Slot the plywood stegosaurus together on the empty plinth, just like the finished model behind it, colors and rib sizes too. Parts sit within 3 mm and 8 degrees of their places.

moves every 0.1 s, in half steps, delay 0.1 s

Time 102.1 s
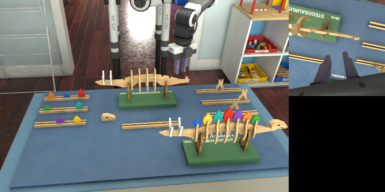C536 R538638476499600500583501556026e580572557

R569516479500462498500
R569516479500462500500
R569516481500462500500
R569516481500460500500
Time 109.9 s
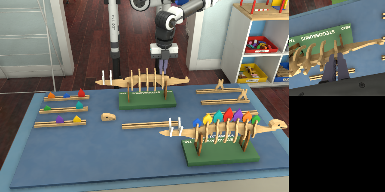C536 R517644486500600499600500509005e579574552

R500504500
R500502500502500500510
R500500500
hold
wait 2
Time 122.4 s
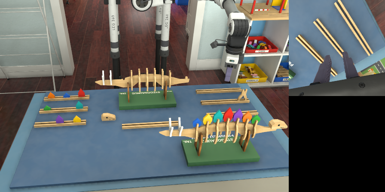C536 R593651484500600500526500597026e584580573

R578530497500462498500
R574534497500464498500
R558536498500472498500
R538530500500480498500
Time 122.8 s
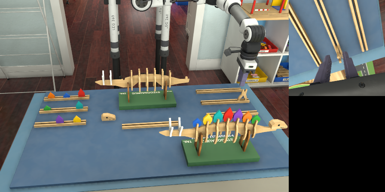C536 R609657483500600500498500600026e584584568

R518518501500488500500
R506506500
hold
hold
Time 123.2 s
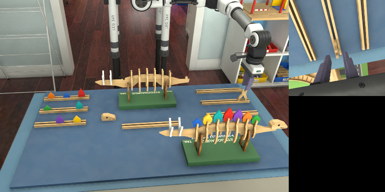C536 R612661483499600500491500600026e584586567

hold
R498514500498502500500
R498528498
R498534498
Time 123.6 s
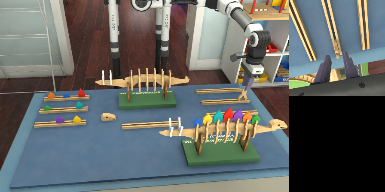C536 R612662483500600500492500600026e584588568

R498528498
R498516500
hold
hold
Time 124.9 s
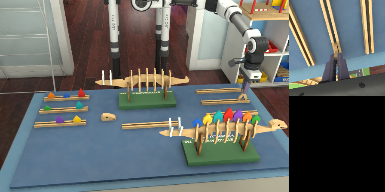C536 R612666483500600500492500600005e584589567

R484428499500512500500
R466414499500518500500
R446416500500524500500
R426424499500528502500
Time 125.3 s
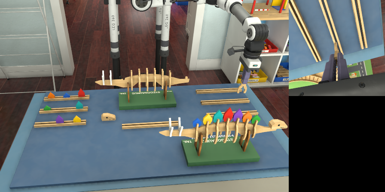C536 R605649483500600499504501600005e583579571

R412436498500528502500
R404446498500528500500
R400454498500530500500
R398458498502532502500
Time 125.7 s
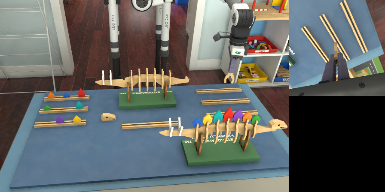C536 R585637483501600499526501597005e582571574

R396464500502532502500
R394468498500534500500
R394472498500534502500
R392474497500534502500
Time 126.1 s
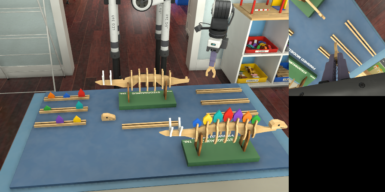C536 R563630482500600499548500588005e581567572

R392478497500534500500
R392478499500534500500
R392480499500534502500
R392480497500534502500
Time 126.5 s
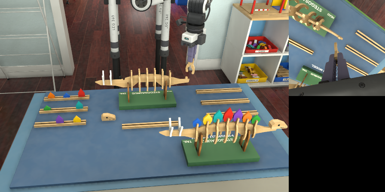C536 R540626482500600499569500573005e579564565

R392482497500534500500
R390482497502534500500
R390482497500534500500
R392480497500532502500
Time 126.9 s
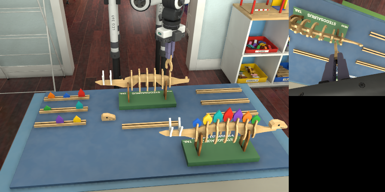C536 R517622482501600500585500553005e575561552

R392482499500532502500e471504425
R392484499500532500500e466518414
R390494497500530500500
R392504497500528500500
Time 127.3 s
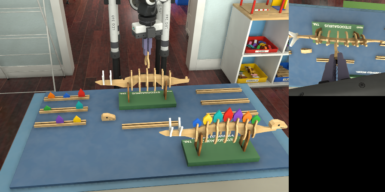C536 R494619482500600500595500532005e568562535

R402524498500528500500
R418548499500526500500
R444570500500522502500
R468582501500520502500
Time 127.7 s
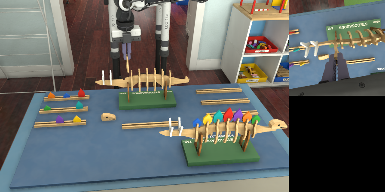C536 R476628482501600500599499514005e558566520

R488572501
R498550502500504500500
R500526502
hold
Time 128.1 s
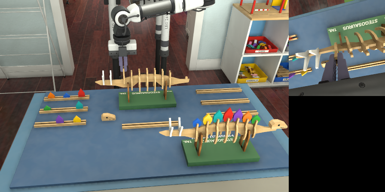C536 R475639482500600500600500509005e558572517

hold
hold
R500506500
R500516500500500502500
R500520500
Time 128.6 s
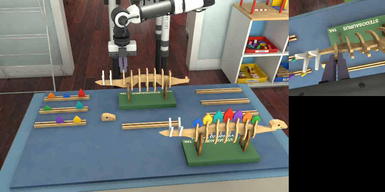C536 R475640482500600500600500509005e558573517

R500518500
R498518500
R500520500
R500520500
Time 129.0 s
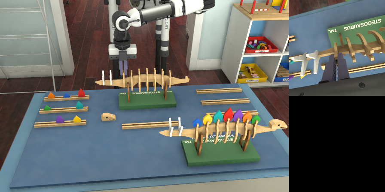C536 R475644482499600499600501509005e558574517

R500516500
R500510502
R500508502
hold
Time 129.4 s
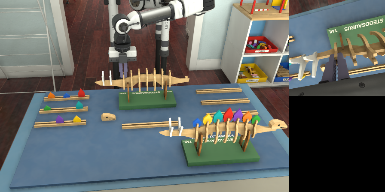C536 R475646482499600499600501509005e558575516

hold
hold
R502502500
R502502500500500500510
hold
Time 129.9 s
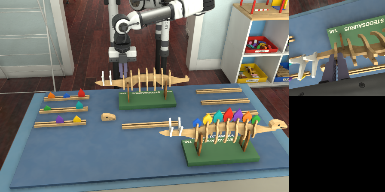C536 R475646482500600499600501509005e558575517

R500502500
hold
hold
hold
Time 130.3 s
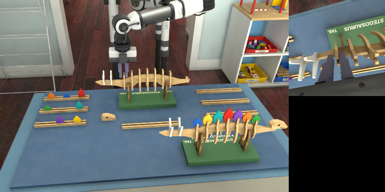C536 R475647482500600499600501509015e558575517

R500496500
R500478500
R498458500500496500500
R486450495500484500500
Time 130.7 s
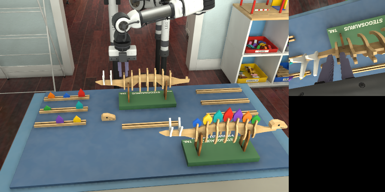C536 R475642482499600499600501510015e558573517

R470454491500474500511
R455468486502466500500
R445482484502464500500
R443494484500464500500
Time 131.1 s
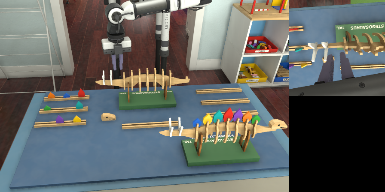C536 R466635479500600500595500532015e551568512

R443500484498464500500
R445504484500462500500
R447506484500462500500
R449508484500462500500
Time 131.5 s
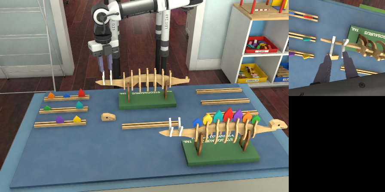C536 R454635476500600500583500556026e540567504

R449510486500464500500
R449512486500464500500
R451514486498464500500
R453518486498464500500
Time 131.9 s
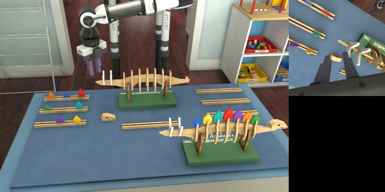C536 R443638473500600500564500577026e529567499

R454522488500464500500
R454526488500462502500
R456530488500462502500
R460536488500464500500
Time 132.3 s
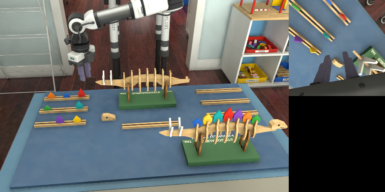C536 R434643471500600500541500591026e520569495

R464542488500464500500
R470548491498464500500
R474552493498464500500
R480558495500464500500
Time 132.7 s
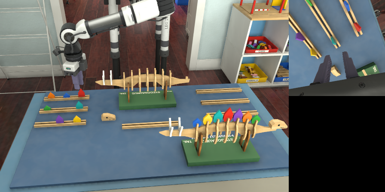C536 R427653468500600500515500599026e512574491

R486562497500464500500
R492556498498470502500
R496544500500478502500e488516495
R500524500500488500500
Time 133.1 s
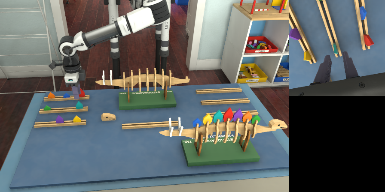C536 R425664468500600500495500600026e509578490

hold
R500500500
hold
R500502500
R500514498
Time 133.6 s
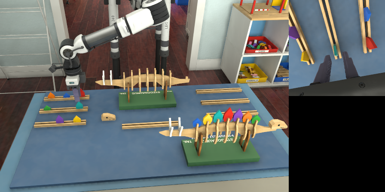C536 R425666468500600500491500600026e508579490

R500526496
R500536496
R500538498500500502500
R502536500
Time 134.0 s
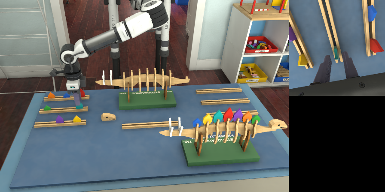C536 R425672467500600500491500600026e507583489

R502530500
R500516500
hold
hold
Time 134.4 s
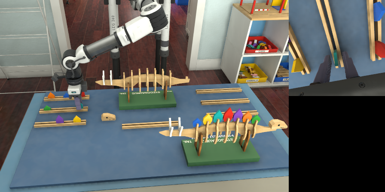C536 R425676467499600500491500600026e507585489

R500500500500500500474
hold
hold
hold
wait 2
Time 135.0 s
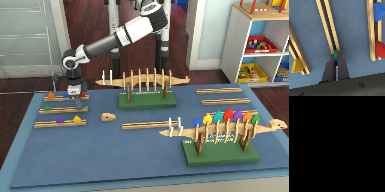C536 R425676467499600500491500600005e507585489

hold
hold
R500488500
R500468500
R502442500
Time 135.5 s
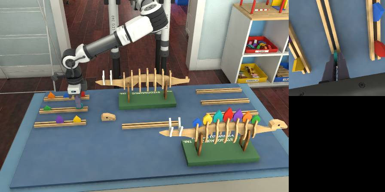C536 R425674467499600500491500600005e507584489

R506416500
R512402503
R522396505
R534400507
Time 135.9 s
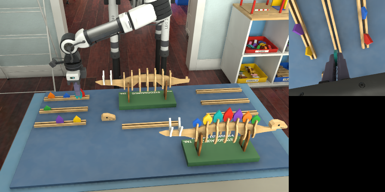C536 R427654468499600500492500600005e512573492

R548404510
R561416515
R577430519502498498500
R587446524e588496538
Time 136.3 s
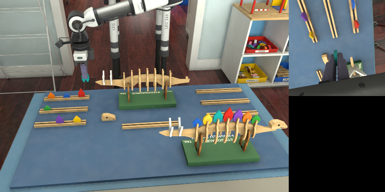C536 R440636471499600500491500600005e525562499

R597462524e596512542
R601476524
R605486524
R605492526
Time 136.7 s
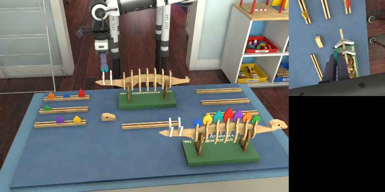C536 R461630476500600500491500600005e545562510

R605496526
R603498526
R597500524
R581504519
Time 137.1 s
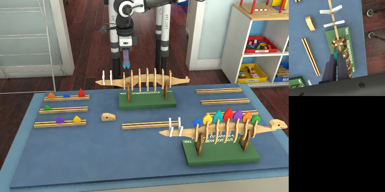C536 R483629481500600500491500600005e562562526

R557510514
R532510507500500500500
R512506503
hold
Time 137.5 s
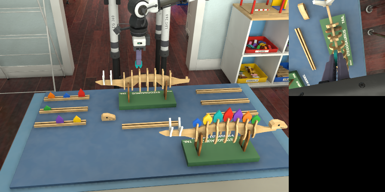C536 R491631483500600500491500600005e567564532

R500500500
hold
R502504500
R504512500500502500500
R504518500
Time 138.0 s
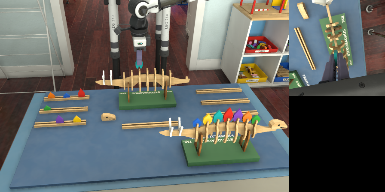C536 R492632483500600500491500600005e567564533

R502520500
R500520500
R498520500
R500518500
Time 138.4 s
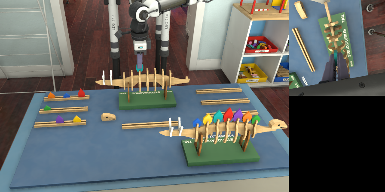C536 R492636483500600500492500600005e568566532

R500516498
R502512498
R502508498
R500506500
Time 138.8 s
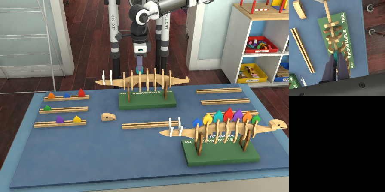C536 R492638483500600500492500600005e568567532

hold
R500504500
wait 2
R502502500
R502502500500500500510
R500500500
hold
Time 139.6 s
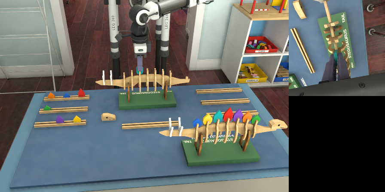C536 R492638483500600500492500600007e568567532

hold
R500496500
R500478500
R500458500
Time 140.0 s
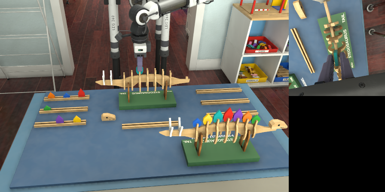C536 R492636483500600500492500600015e568566532

R498450500
R488456499500500500511
R462472502
R434490505
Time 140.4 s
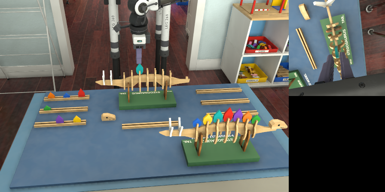C536 R489627483500600500492500600015e565562531

R410508508
R396520510
R392526509
R392528509
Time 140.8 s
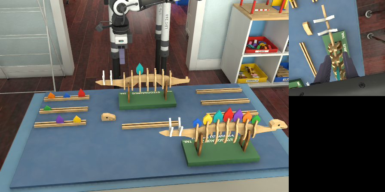C536 R468631485500600500492500600026e552561516

R392532509
R391536511
R396542510
R399548510500498500500
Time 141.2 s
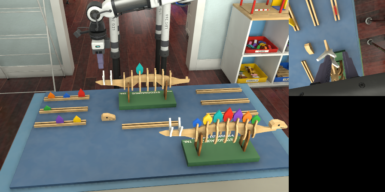C536 R445638487500600500492500600026e533563502

R406558508
R414568508
R430580507
R448584506
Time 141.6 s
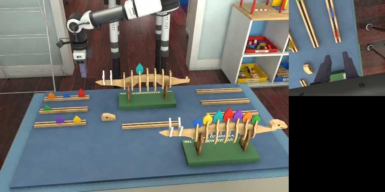C536 R427652489501600500491500600026e514571493

R470572503
R488552501
R498526500
hold
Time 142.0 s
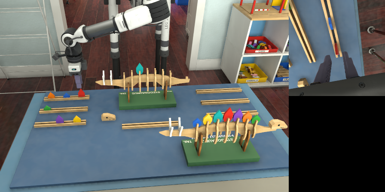C536 R423664490500600500491500600026e509577490

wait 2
R500500500
R500508500
R502524500
R502536500
